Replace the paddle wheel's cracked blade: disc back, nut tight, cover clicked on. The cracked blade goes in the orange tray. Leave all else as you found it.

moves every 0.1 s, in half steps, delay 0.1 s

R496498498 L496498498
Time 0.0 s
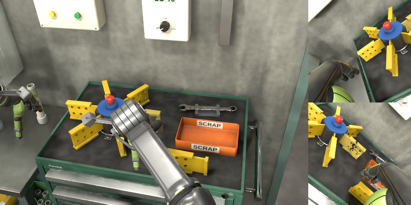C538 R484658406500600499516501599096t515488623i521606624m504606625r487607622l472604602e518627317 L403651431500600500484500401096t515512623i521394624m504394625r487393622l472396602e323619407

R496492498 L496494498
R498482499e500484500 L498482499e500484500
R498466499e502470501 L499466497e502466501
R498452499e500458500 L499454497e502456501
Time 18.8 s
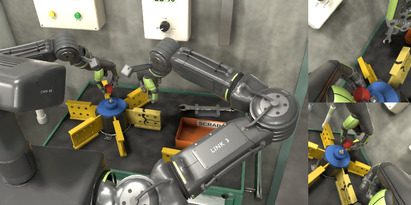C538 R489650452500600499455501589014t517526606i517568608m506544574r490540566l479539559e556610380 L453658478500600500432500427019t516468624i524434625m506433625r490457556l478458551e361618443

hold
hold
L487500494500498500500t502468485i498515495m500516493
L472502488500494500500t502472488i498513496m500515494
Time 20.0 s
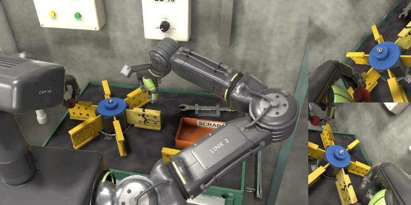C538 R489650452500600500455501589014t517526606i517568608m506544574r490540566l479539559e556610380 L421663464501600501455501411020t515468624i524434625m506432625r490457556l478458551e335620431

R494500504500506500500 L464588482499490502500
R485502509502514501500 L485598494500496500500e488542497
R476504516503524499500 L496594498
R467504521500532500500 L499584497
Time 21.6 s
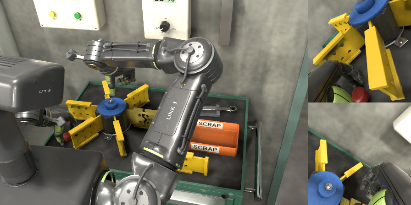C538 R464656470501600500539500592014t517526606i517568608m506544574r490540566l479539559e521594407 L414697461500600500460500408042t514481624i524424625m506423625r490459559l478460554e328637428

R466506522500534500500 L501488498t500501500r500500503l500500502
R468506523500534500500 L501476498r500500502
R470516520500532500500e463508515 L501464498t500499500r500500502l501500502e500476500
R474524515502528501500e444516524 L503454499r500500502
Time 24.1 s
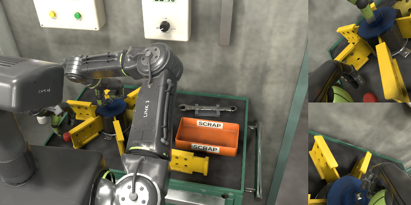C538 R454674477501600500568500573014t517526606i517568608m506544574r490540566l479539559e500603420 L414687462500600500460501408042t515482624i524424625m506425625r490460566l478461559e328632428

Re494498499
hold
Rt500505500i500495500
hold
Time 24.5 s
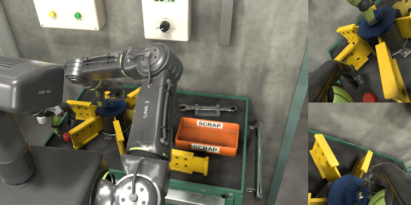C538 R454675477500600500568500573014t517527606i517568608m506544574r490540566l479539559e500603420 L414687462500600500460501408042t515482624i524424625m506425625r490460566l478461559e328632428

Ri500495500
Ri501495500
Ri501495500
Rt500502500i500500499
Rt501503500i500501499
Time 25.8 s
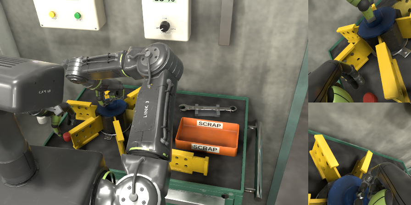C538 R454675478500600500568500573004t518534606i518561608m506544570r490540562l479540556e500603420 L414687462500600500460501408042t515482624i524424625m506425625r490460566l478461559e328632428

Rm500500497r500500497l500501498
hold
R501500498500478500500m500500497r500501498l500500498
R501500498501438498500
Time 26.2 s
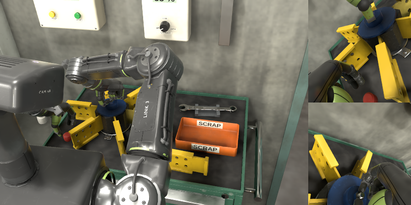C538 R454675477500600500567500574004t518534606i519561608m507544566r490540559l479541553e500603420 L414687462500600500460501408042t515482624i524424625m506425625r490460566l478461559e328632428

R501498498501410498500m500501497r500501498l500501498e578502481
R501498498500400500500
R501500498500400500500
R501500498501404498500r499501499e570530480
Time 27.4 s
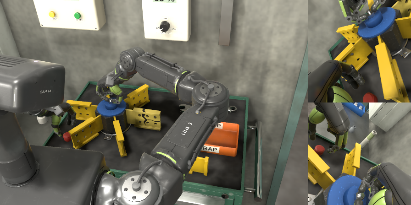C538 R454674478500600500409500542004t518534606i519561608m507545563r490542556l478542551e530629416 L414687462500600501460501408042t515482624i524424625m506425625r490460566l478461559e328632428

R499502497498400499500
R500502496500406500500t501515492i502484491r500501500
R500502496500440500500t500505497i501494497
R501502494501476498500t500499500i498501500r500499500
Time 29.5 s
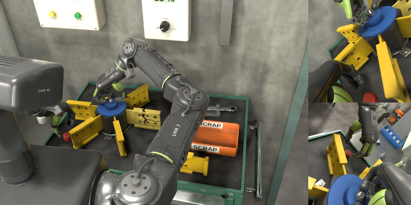C538 R454675479501600500400501502012t518528607i517567608m507543574r490540565l479539559e520637421 L414687462500600500460500408042t515482624i524424625m506425625r490460566l478461559e327632428

R502496496501592503500
R500496496501586503500
R500498496499584502500
R499496497499586502500
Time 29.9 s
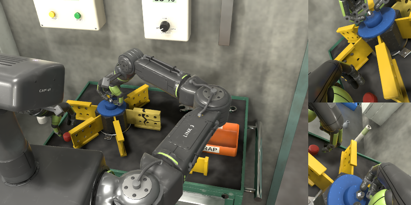C538 R455675478501600500424500564012t518528607i517567608m507543574r490540566l479539559e531631415 L414687461500600500460501408042t515482624i524424625m506425625r490460566l478461559e328631428

R499496497501586503500
R500496496501592503500
R500498496499600502500
R499498497499606502500e425476533
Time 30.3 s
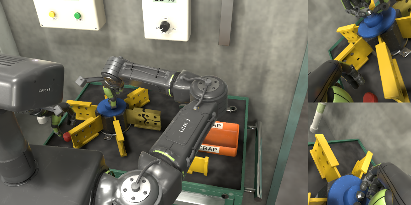C538 R455675478500600500478500598012t518528607i517567608m507543574r490540566l479539559e528624416 L414687462500600500460501408042t515482624i524424625m506425625r490460566l478461559e328631428

R499498497500608500500
R500498496500608500500
R500498496499606502500e402500530
R500500496497608501500e400490520
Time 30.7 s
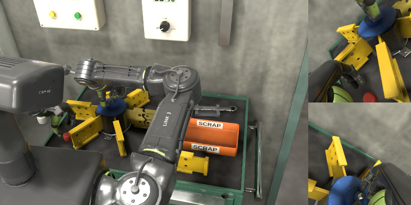C538 R454674478500600501553499585012t518528607i517567608m507543574r490540566l479539559e511621423 L414687462500600500460501408042t515482624i524424625m506425625r490460566l478461559e328632428

R502500494497606501500t499502500i500497500
R501498494500580500500t500505500i501495500e426506509
R501500494500542500500i501495500
hold
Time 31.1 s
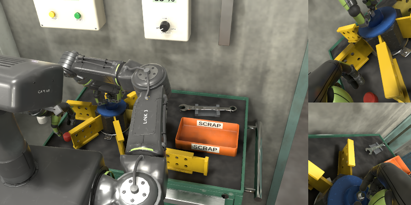C538 R454675477500600500596500528009t517530607i518564608m507543574r490540566l479539559e492621427 L414687462500600500460501408042t515482624i524424625m506425625r490460566l478461559e328632428

R503498497500496500500i500500499
R501496498500462500500t500501498i501495498r500501499e522478494
R503496499500422500500t500507495i501490495m500500497r500500497l500500498e558462486
R503498497500400500500t501510494i502487493l501500497
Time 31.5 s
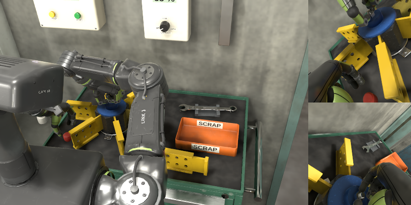C538 R454675478500600500594500533005t518532607i518562608m507543574r490540566l479539559e493619426 L414687462500600500460501408042t515482624i524424625m506425625r490460566l478461559e328632428

R503498497500394500500t501508496i502490495m500500497r500500497
R503498499501392498500t500508497m500500497r500500497l501501497
R501498498501392498500t500506497i502491496m500500497r500500497
R501498498500394500500t500505498i501493497m500500497r500500497l500500498
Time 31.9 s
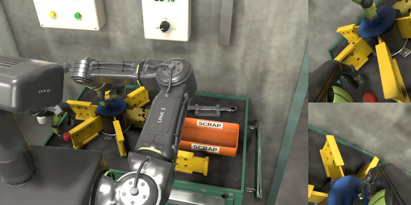C538 R455675478500600500545500589004t518533606i519560608m507543570r490540562l479539556e512616421 L414687461500600500460501408042t515482624i524424625m506425625r490460566l478461559e328632428

R501498498500394500500t499503499i500494498m500500497r500500497l500500498e577524468
R501498498501400498500t499502499i500495498m500500497l500500498
R503500499501410498500t499501499i500496498r500501498l500501498
R503500499500416500500t500500499m500501499r500502500l500501499
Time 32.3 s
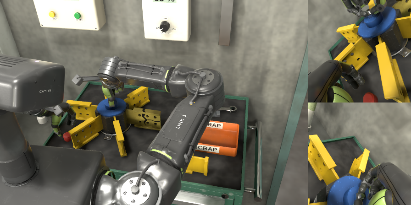C538 R454674478501600500470501595004t518533606i518561608m507543566r490540559l479540553e528620415 L414687462500600500460500408042t515482624i524424625m506425625r490460566l478461559e327632428

R503500499499418502500i501497499m500501501l500501501
R503500499499418502500t499499500m500500503r499501503l500500503
R503500499500416500500t499500500e478570521
R501502498500410500500t499501500i500496498e457572529
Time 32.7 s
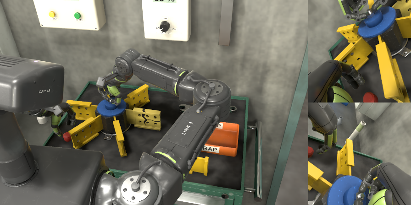C538 R454674478501600500420501560005t518532606i518561608m507544567r490542559l478541554e530628415 L414687462500600500460501408042t515482624i524424625m506425625r490460566l478461559e327632428

R502504496498402499500l501500500
R502502496498398499500m500501499r500500499
R502502496500410500500i500497499m500500499l500500499
R502502496500444500500t501500500i500499500m500499500r501500500l499500500
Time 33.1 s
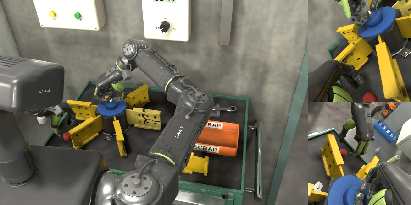C538 R454674479500600500400500494005t517532606i518561608m507544568r490542561l479541555e518638422 L414687462500600500460501408042t515482624i524424625m506425625r490460566l478461559e328632428

R503502497500494500500t500498500i500502500m500499501r500500501
R505502498500552500500t500495501i500504500l500500501
R506500496500590500500t499495500e584506467
R506496496500598500500t500498500i500504500
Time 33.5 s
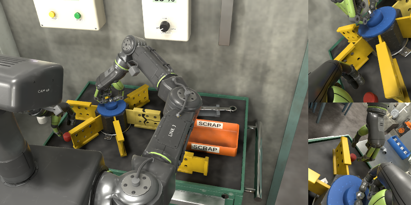C538 R454675479500600500401500486008t518530606i518563608m507543568r490542561l478541555e516639423 L414687462500600500460501408042t515482624i524424625m506425625r490460566l478461559e328632428

R502494494501594503500i499502500m500500503r500500502l501499502
R500496496501590503500e543470475
R499496497499588502500m500500503l501499502
R499496497499588502500m500501502r500500502
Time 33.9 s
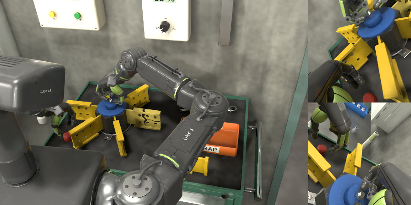C538 R455675478501600500416500554012t517528606i517566608m507543571r490541563l478540557e530635416 L414687461500600500460501408042t515482624i524424625m506425625r490460566l478461559e328631428

R500498496501588503500m500501502r500499503l500500502
R502498496501590503500m500500502
R502498496499598502500
R500496496499606502500
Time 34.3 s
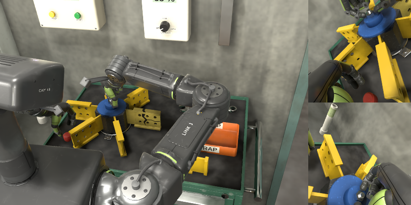C538 R455675478500600500466500594012t517528606i517566608m507544573r490541566l478539559e529629416 L414687462500600500460500408042t515482624i524424625m506425625r490460566l478461559e328631428

R499496497500608500500
R499498497500598500500
R500498496500560500500
hold
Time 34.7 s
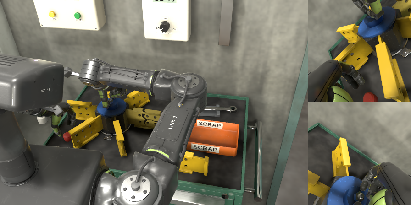C538 R454674478500600500539500592012t517528606i517566608m507543574r490540566l478539559e515626423 L414687462500600500460501408042t515482624i524424625m506425625r490460566l478461559e328631428

hold
hold
hold
hold
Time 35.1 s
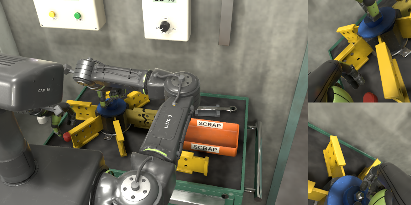C538 R455674478500600500548500588012t517528606i517566608m507543574r490540566l478539559e513626423 L414687461500600500460501408042t515482624i524424625m506425625r490460566l478461559e328631428

R498500499
hold
hold
hold
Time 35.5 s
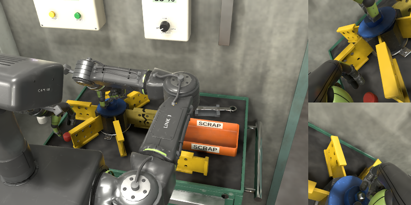C538 R454675478500600500548500588012t517528606i517566608m507543574r490540566l478539559e512626424 L414687462500600500460501408042t515482624i524424625m506425625r490460566l478461559e328631428

R502498496500546500500e458492510
R500500496499590502500e416476518
R495498496500606500500e396460514
R497494497500602500500t500505500i501495500e403472508
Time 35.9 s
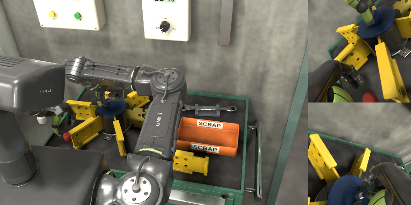C538 R454675478499600500579501561012t517528606i517566608m507543574r490540566l478539559e504624426 L414687461500600500460500408042t515482624i524424625m506425625r490460566l478461559e328632428

R500496496500568500500
R504498495500532500500i500498499
R504498495500506500500t500499499i500497498
R502498496500488500500t500504497i501493496m500500499r500500498l501500499
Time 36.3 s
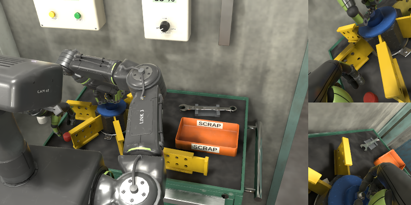C538 R454675477500600500598500522006t517532606i518563608m507543574r490540566l478539559e491621427 L414687462500600500460501408042t515482624i524424625m506425625r490460566l478461559e328632428

R501496498500450500500t501510495i502487494m500500497r500500497l501500497e534476493
R501496498501414498500t502514493i503485492e566458483
R503496499501396498500t502512494i503486492m500500497r500500497l501500498
R503496499500392500500t502512494i503486492m500500497r500500497l501500498
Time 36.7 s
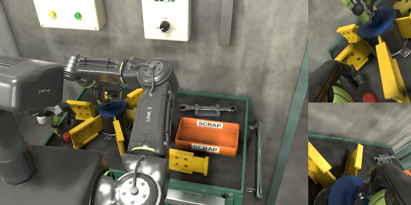C538 R454675477501600500579500562004t518533605i518562608m507543571r490540563l479540557e498616425 L414687461500600500460501408042t515482624i524424625m506425625r490460566l478461559e328632428

R502496501500392500500t501510496i502487494m500500497l500500498
R500498500500394500500t501508496i501489495m500500497r500500497l500500498
R500498500501394498500t501507497i501491496m500500497l500500498
R501498498501396498500t501505497i501493496m500500497r500501497l500501498e569526471
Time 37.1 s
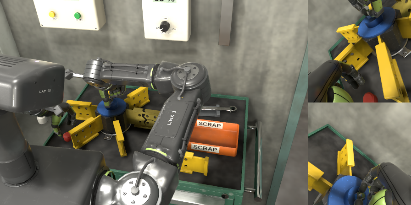C538 R454675478500600499511501599004t517533606i518561608m507543567r490540560l479540554e518617420 L414687462500600500460501408042t515482624i524424625m506425625r490460566l478461559e328632428

R501498498502404501500t501504498i501495497m500500497l500501498
R500498500502412501500t501502499i501496498m500501498r500501498
R500498500500418500500t501501499i501497498r500502499l500501499
R500500500501418498500m500501501r500501500l500500501
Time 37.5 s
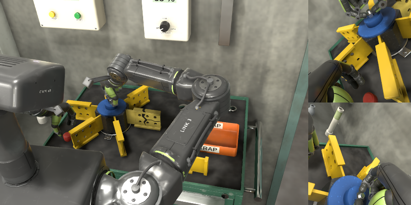C538 R454675478500600500444500583005t518533606i518561608m507544564r490541557l478541552e530623415 L414687461500600500460501408042t515482624i524424625m506425625r490460566l478461559e327632428

R498500499501418498500t500501499m500500502r500500502
R498498499501414498500i500497499m500500503l501500502e470572524
R499500497500406500500t499502499
R499502497500400500500m499500500
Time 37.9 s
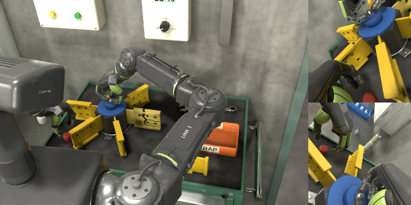C538 R454674479500600500406500535005t519532606i518561608m507544566r490542559l479541553e528634417 L414687461500600500460501408042t515482624i524424625m506425625r490460566l478461559e327632428

R499502497501396498500m500500499r500500499l500500499
R500502496501418498500t500501499i500498499l500500499
R500502496500456500500t500499500i500501500m501500501r500500501l500500501
R502500496501512498500t500497501i500502500m500500501r500500501l500500501
